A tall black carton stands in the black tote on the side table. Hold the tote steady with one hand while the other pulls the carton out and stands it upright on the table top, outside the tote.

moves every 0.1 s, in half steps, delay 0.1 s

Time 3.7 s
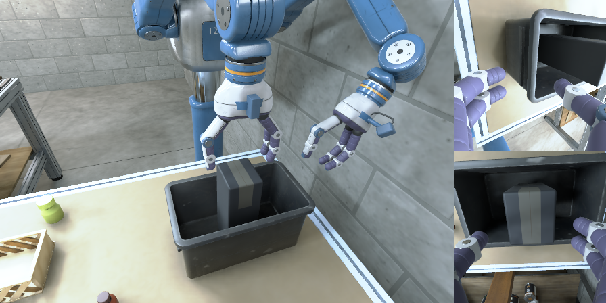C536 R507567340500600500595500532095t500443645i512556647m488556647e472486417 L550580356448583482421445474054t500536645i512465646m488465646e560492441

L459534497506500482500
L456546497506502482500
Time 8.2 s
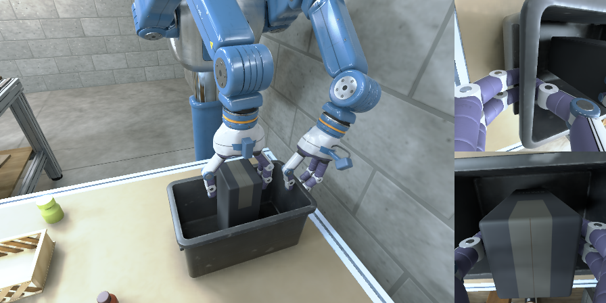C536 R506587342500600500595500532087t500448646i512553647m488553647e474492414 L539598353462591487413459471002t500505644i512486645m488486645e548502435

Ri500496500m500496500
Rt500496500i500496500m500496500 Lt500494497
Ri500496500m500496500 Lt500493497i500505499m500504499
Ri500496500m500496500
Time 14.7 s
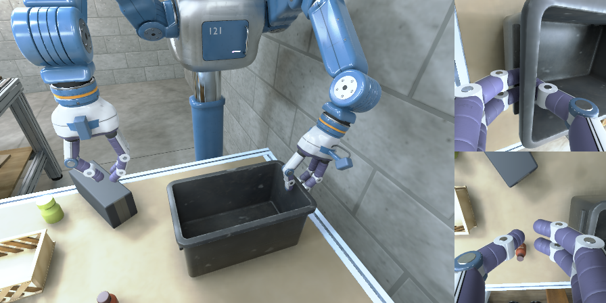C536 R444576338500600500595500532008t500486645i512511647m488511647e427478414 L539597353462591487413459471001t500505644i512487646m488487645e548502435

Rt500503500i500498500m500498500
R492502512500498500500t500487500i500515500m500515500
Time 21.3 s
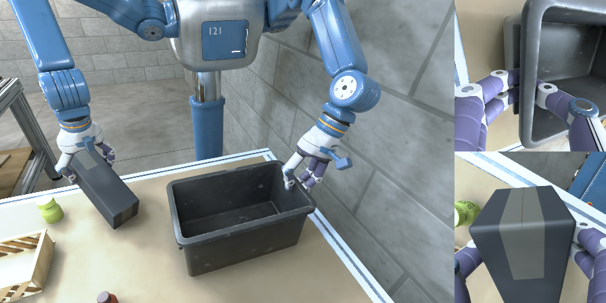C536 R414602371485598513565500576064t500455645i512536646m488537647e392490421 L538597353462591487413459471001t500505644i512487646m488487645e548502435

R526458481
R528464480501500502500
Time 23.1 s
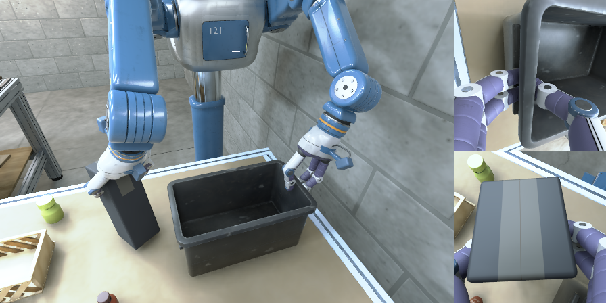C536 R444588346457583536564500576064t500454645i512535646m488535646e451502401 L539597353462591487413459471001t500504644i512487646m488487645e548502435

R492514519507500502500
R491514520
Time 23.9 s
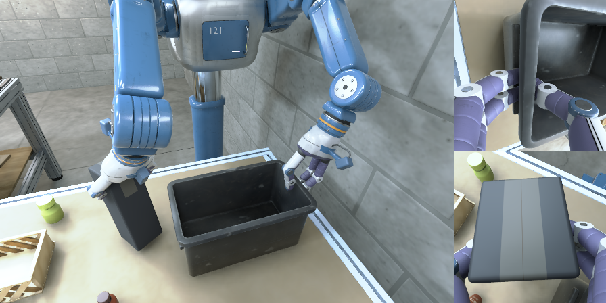C536 R446589345457582537565499576064t500455645i512536646m488536646e453505400 L539597353462591487413459471001t500505644i512487646m488487645e548502435

R493518523
R496520524510500502500
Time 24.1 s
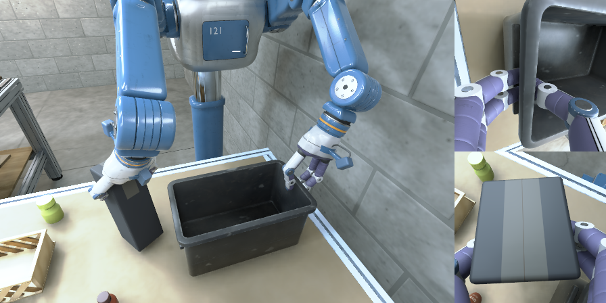C536 R447589344456582538564500577064t500455645i512537646m488537646e453507399 L539597353462591487413459471001t500504644i512487646m488487645e548502435

R497520525
R496520527511502504500
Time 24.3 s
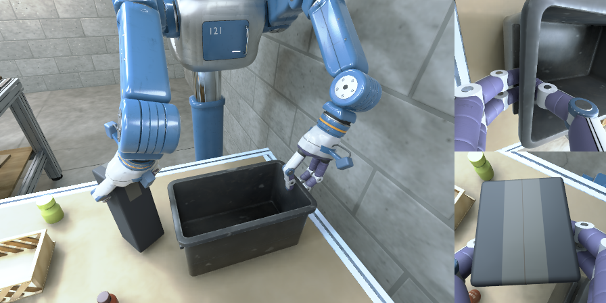C536 R449589343456581538564499577064t500456645i512537646m488537646e454509399 L539597353462591487413459471001t500504644i512487646m488486645e548502435

R490520532i500490500m500490499
R485518538
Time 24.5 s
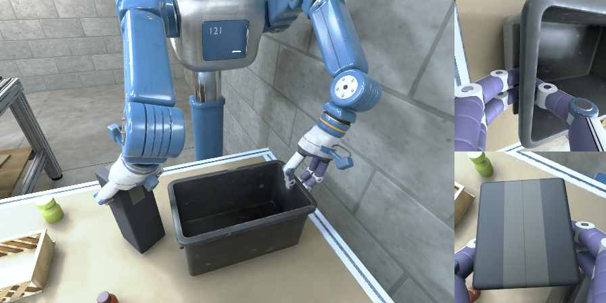C536 R451589342456581539565499576064t500456645i512537646m488537646e456513398 L539597353462591487413459471001t500504644i512487646m488486645e548502435

hold
hold
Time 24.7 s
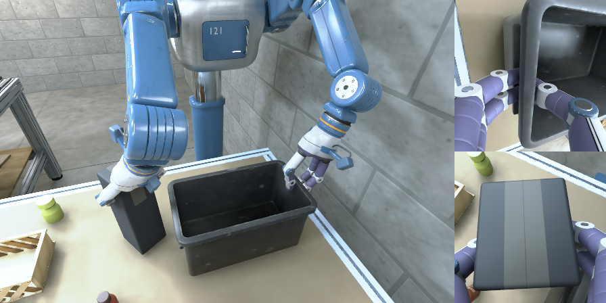C536 R451589341456581539565499576064t500456645i512537647m488537647e456515398 L539597353462591487413459471001t500504644i512487646m488486645e548502435

hold
R486514547508498501500
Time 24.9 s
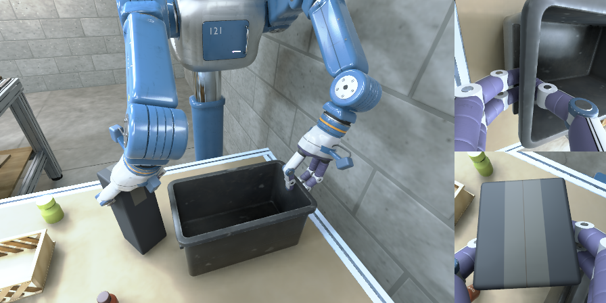C536 R451589341456581539565499576064t500456645i512537647m488537647e456515398 L539597353462591487413459471001t500504644i512487646m488486645e548502435

hold
R481516544
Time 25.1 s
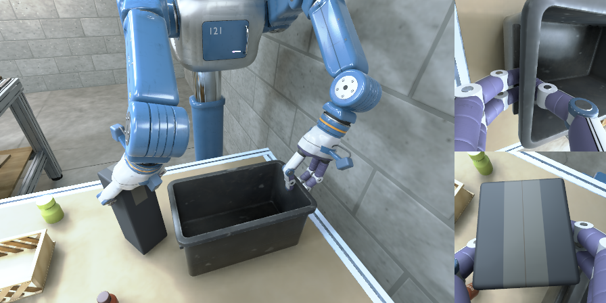C536 R452589342456582538564499577064t500455645i512536647m488537647e456513398 L539597353462591487413459471001t500504644i512487646m488486645e548502435

hold
R487514544510498502500
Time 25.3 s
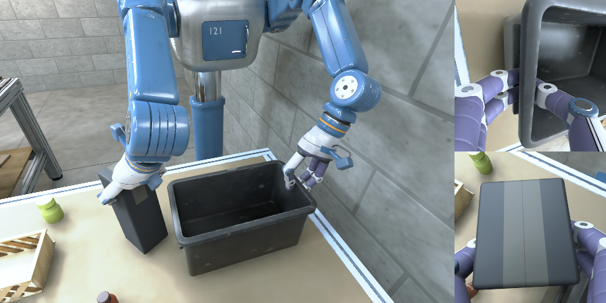C536 R452589342456582538564499577064t500456645i512537647m488537647e456512399 L539597353462591487413459471001t500505644i512487646m488486645e548502435

hold
R486514543
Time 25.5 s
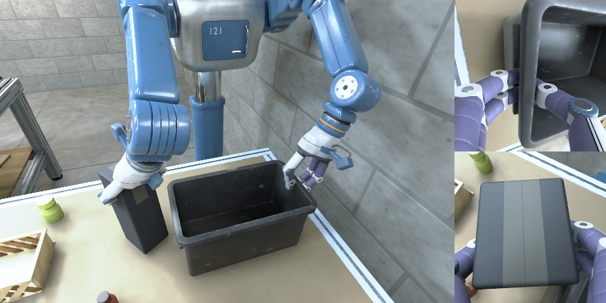C536 R452589342456582537563499578064t500455645i512536647m488537647e457512399 L539597353462591487413459471001t500504644i512487646m488486645e548502435

hold
hold
hold
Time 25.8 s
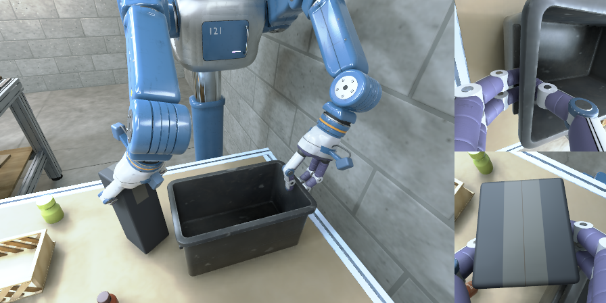C536 R452589342456582537563499577064t500455645i512537647m488537647e457511399 L539597353462591487413459471001t500504644i512487646m488486645e548502435

R488512543
hold
hold
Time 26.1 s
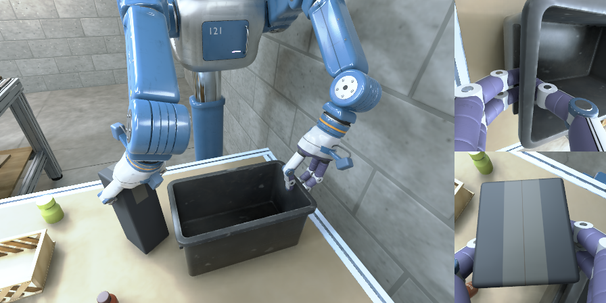C536 R452589342456582537563499577064t500455645i512537647m488537647e457511399 L539597353462591487413459471001t500504644i512487646m488486645e548502435

hold
Ri500491498 Lt500493497
R487516544t500505500i500496499m500496499 Lt500497499i500503499m500502500
Rt500499500i500501500m500501500 Lt500501500i500499500m500499500
Rt500497500i500502500m500502500 Lt500502500i500497500m500498500
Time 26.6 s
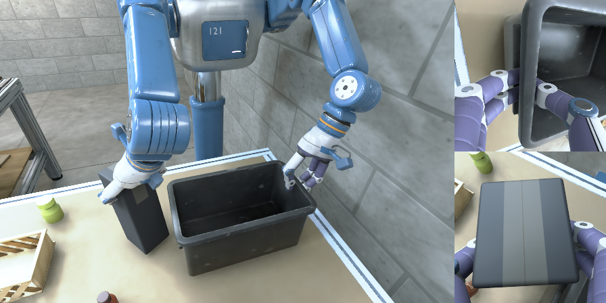C536 R452589342456582537563499577064t500455645i512537647m488537647e457511399 L539597353462591487413459471001t500505645i512487646m488486645e548502435

R487514541510498502500t500496500i500504500m500504500 Lt500504500i500495500m500495500
Rt500489500i500515500m500514500 Lt500515499i500488500m500487500
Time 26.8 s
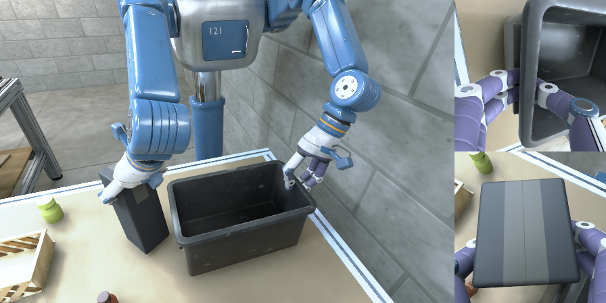C536 R452589342456582537563499577068t500454645i512539647m488539647e457511399 L539597353462591487413459471004t500506645i512486646m488486646e548502435

R487516541510500502500t500489500i500518499m500519499 Lt500522500i500482501m500481501
Rt500493500i500514500m500519499 Lt500522501i500487501m500487501
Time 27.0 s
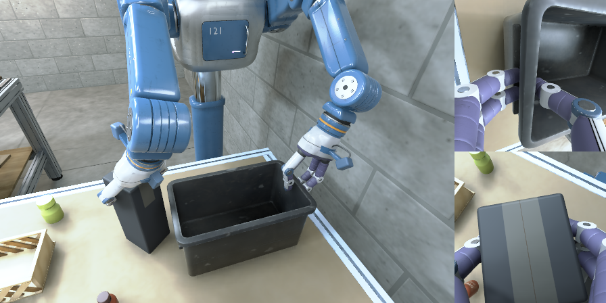C536 R452588342456582536563499578075t500450645i512542647m488543647e457511399 L539597353461591487413459471011t500510645i512482646m488482646e548502435

Rt500498500i500506499m500508499 Lt500514501m500494501
Ri500501500m500501500 Lm500499500
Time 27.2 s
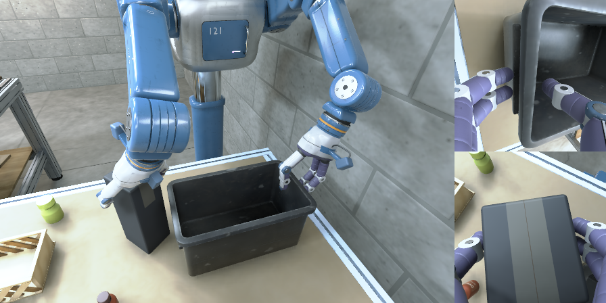C536 R452589342456582536563499578094t500443645i512554647m488556646e456511399 L539597353461591487413459471037t500525645i512471646m488470646e548502435

Rm500496500
R483510542510502502500 L499494514
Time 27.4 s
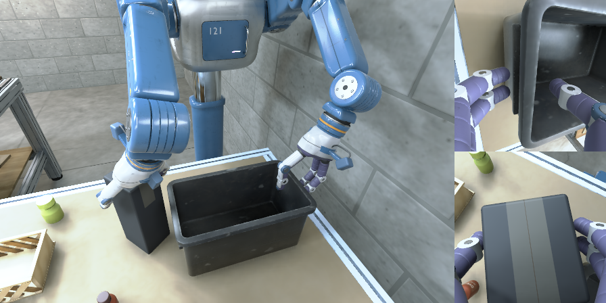C536 R452589342456582536563499578096t500444645i512555646m488558646e456511399 L539597353461591487413459471044t500531646i512469647m488469647e548502435

R475502536507504502500 L501484514
R474484531503504497500 L507470518
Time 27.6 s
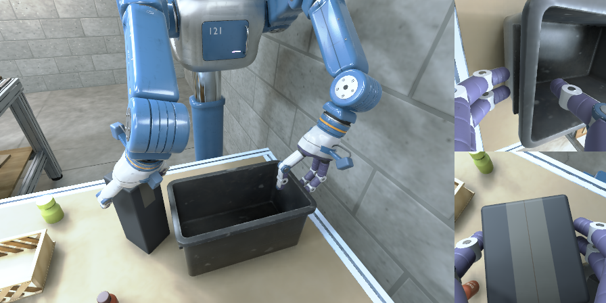C536 R452588342457582537564499577094t500444645i512555647m488556646e456510399 L539597353461591487413459471045t500531646i512469647m488469646e549502435

R481462531498500491500 L514454520500500500500
R487438531492500486500 L520438522
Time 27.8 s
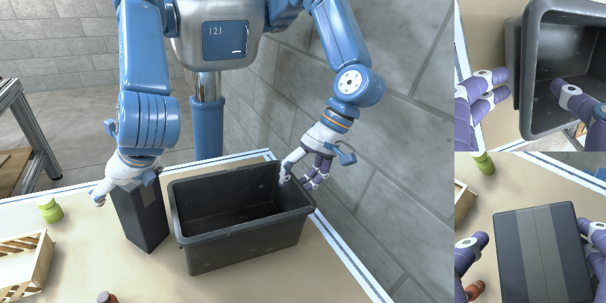C536 R450586341459584535565500576094t500444645i512555647m488555646e454507399 L540594353461591487413459471045t500532646i512469647m488469646e549500436

R487418528488500482500 L526426523
R486412524484500480500 L527424524
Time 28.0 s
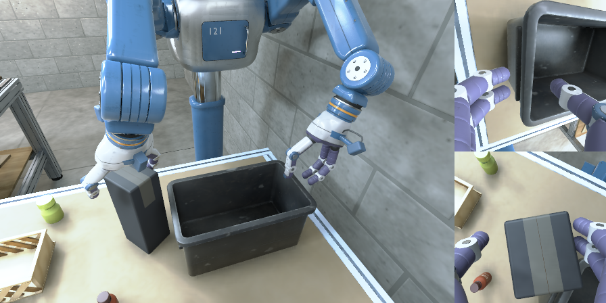C536 R449578341464588531565500576094t500444645i512555647m488555646e451497402 L543587354462591486413459471045t500532646i512469647m488469646e550495438

R485416520484500480500 L523430522
R485428517486500480500 L521442519
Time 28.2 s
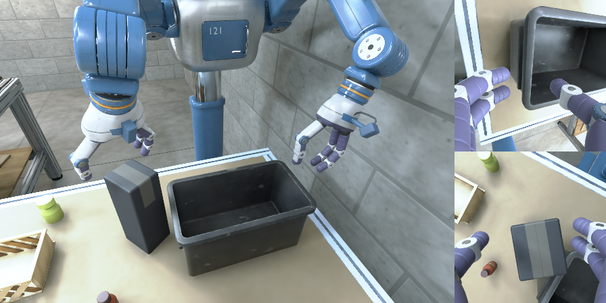C536 R448568342471593524565501576094t500444645i512555647m488555646e446486407 L546579355462591486413459471045t500532646i512469647m488469646e551490441

R487444513489500483500 L515456516
R491460508491502489500 L510470512
